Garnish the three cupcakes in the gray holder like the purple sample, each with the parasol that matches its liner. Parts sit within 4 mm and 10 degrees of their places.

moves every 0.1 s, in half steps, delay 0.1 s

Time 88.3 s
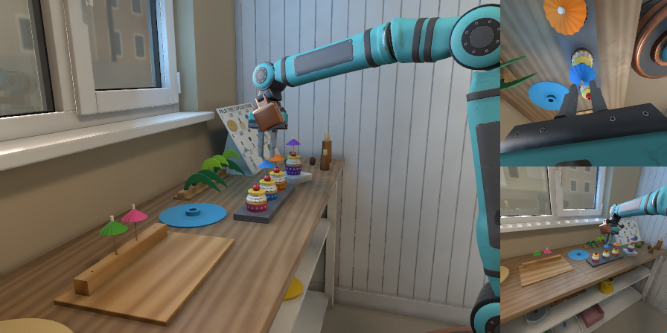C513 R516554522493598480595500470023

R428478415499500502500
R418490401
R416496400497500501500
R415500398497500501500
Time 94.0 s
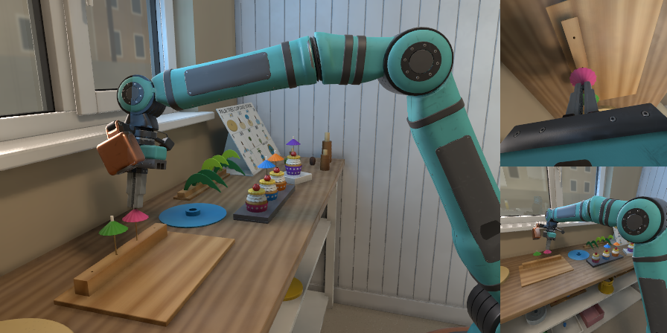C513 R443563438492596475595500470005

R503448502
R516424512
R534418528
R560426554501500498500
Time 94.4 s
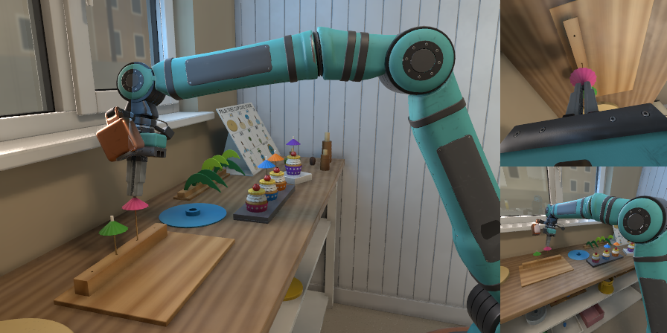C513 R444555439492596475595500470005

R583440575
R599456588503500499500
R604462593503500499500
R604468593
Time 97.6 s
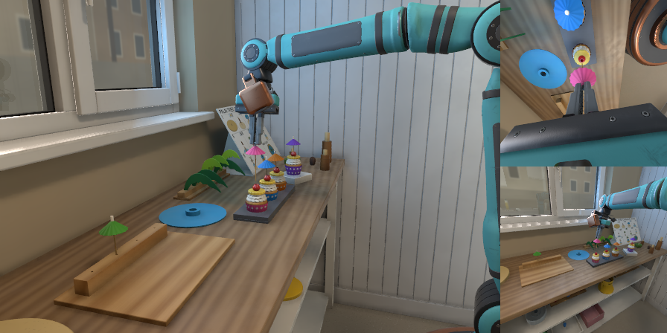C513 R508542499493598480595501470005

R503546499
R503554499
R503556499
R501546498
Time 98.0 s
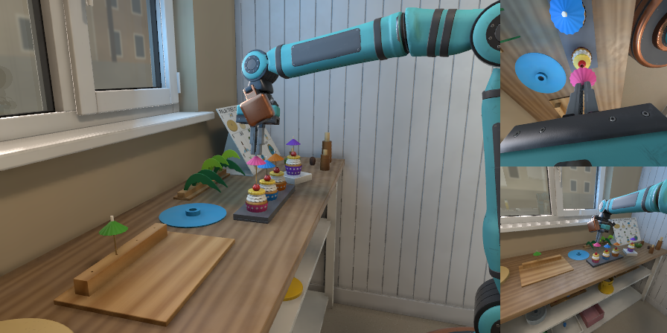C513 R508550499493598480595501470005

R501532498
R501514498
R503504499
hold
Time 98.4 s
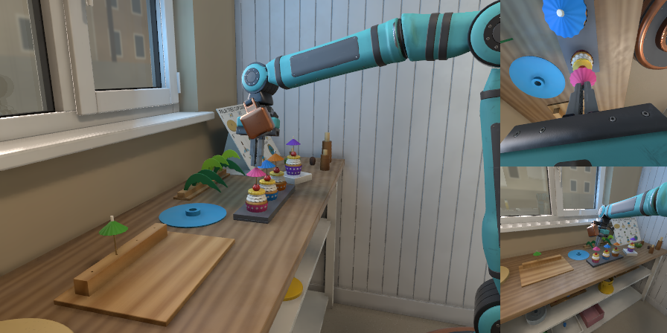C513 R508556499493598480595501470005

hold
R500498500500500500518
hold
hold
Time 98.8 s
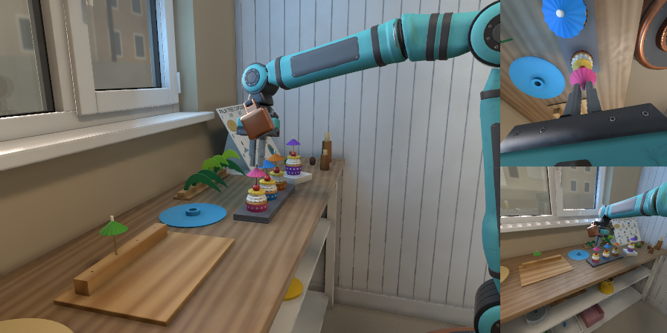C513 R508557499493598480595501470021

hold
R503486499500500500504
R504466498
R510438495500500500521
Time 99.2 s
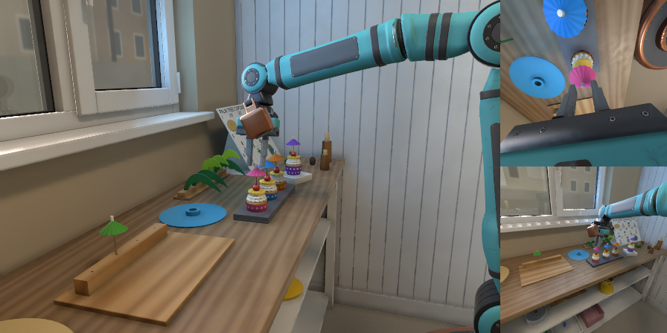C513 R508555499493598480595501470027

R522412488
R539402479502500501540
R560406469
R567422464500500500537
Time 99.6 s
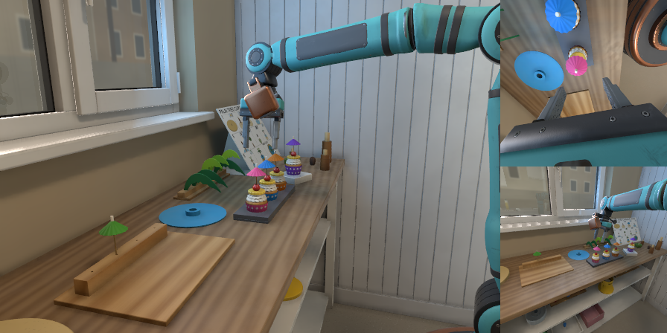C513 R512542497493598480595501470080

R563444466
R548464476498500499504
R531480484
R518490490
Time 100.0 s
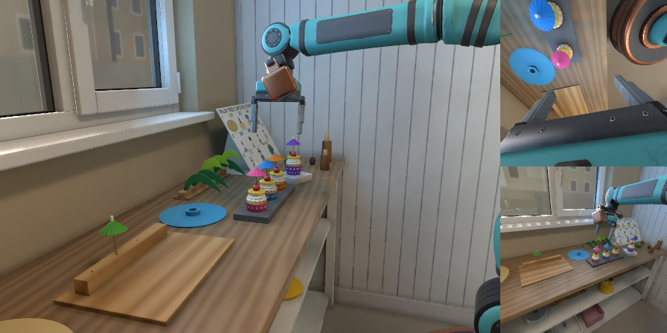C513 R523532491493598480595501470110

hold
hold
R503496499
hold
hold
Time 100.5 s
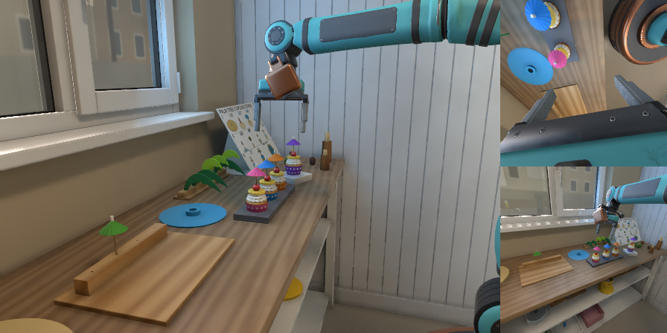C513 R524531491493598480595500470110

hold
hold
hold
hold
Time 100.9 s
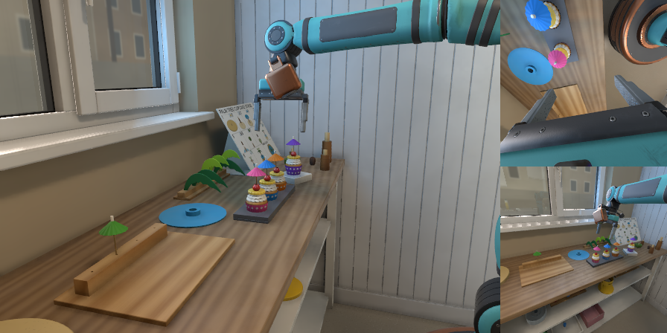C513 R524531491493598480595500470110

hold
hold
hold
hold
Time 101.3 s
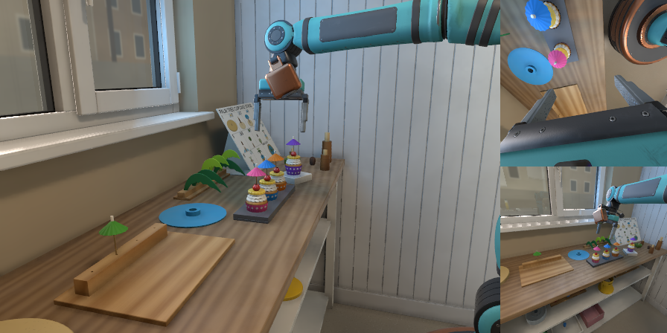C513 R524531491493598480595500470110

done
